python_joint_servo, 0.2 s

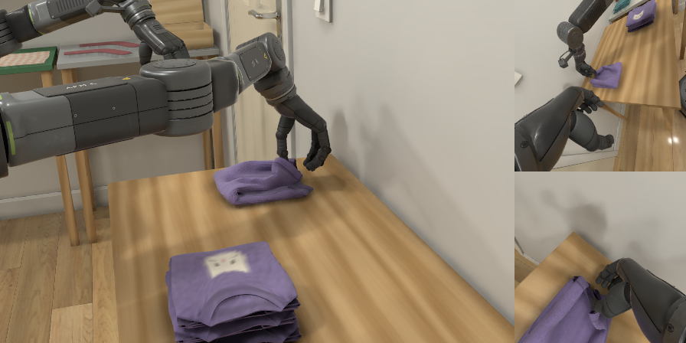R joints 98 -8 -91 40 67 -75 61, 668 56 45, -18 3 -98, 97 -16 -18, 31, tips 15 24 124, 21 70 125, 4 70 125, -12 69 121, -27 71 109. L joints 99 72 -73 99 112 -74 -32, 486 314 163, 0 0 -100, -50 86 0, 60, tips 15 -9 124, 21 -84 126, 4 -84 125, -12 -84 122, -27 -87 109. Torso joints 180. Base. Camera 147 -993 489, 36 86 -37, 91 -40 -5
right.servo_j([1.719, -0.132, -1.586, 0.704, 1.168, -1.308, 1.057])
right.gripper.move(0.031)
right.move_thumb(0.015, 0.024, 0.124)
right.move_index(0.021, 0.070, 0.125)
right.move_middle(0.004, 0.070, 0.125)
right.move_ring(-0.012, 0.069, 0.121)
right.move_little(-0.027, 0.071, 0.109)
left.servo_j([1.729, 1.253, -1.281, 1.732, 1.955, -1.295, -0.557])
left.gripper.move(0.060)
left.move_thumb(0.015, -0.009, 0.124)
left.move_index(0.021, -0.084, 0.126)
left.move_middle(0.004, -0.084, 0.125)
left.move_ring(-0.012, -0.084, 0.122)
left.move_little(-0.027, -0.087, 0.109)
torso.move(0.180)
base.move(0.000, 0.000, 0.000)

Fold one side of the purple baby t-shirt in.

right.servo_j([1.723, -0.111, -1.606, 0.759, 1.120, -1.280, 1.111])
right.move_thumb(0.014, 0.024, 0.124)
right.move_middle(0.004, 0.069, 0.125)
right.move_ring(-0.012, 0.070, 0.121)
right.move_little(-0.027, 0.072, 0.109)
left.move_ring(-0.012, -0.085, 0.122)
left.move_little(-0.028, -0.087, 0.109)
